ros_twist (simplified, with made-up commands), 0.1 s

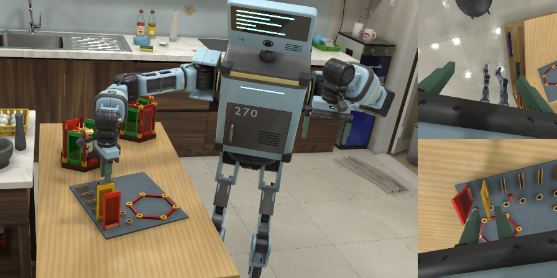R 550 -482 190, -1 0 -100, -75 -66 1, 26. L 549 212 460, 0 0 -100, 0 -100 0, 110. Base. Camera 1977 6 1025, -91 -9 -41, -15 98 11

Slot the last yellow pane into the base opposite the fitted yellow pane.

right_twist: {linear: {x: 0.004, y: 0.005, z: -0.037}, angular: {x: 0.00, y: 0.00, z: 0.00}}
right_gripper: {position: 0.026}
left_twist: {linear: {x: 0.000, y: 0.000, z: 0.000}, angular: {x: 0.00, y: 0.00, z: 0.00}}
left_gripper: {position: 0.110}
cmd_vel: {linear: {x: 0.000, y: 0.000}, angular: {z: 0.00}}
